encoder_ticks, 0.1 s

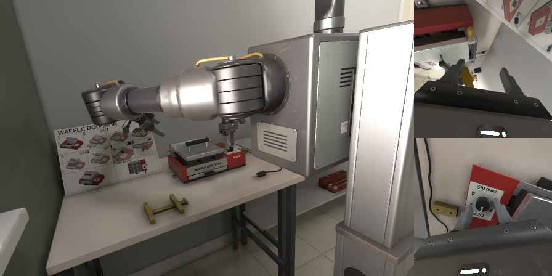R joints 99 2 -114 75 -69 14 -43, 578 -61 100, 1 -1 -100, -44 90 -1, 48. L joints 85 39 -78 62 -56 27 15, 716 236 225, 31 -72 -62, 87 -6 50, 80. Torso joints 729. Base. Camera -311 540 452, 85 -45 -27, -49 -87 -9
3169,2074,746,2899,1264,2206,1561,48,3017,2488,1156,2755,1411,2357,2216,80,729,0,0,2048

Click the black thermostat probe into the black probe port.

3196,2096,760,2970,1256,2202,1569,49,3019,2489,1157,2757,1410,2356,2218,80,727,0,0,2048
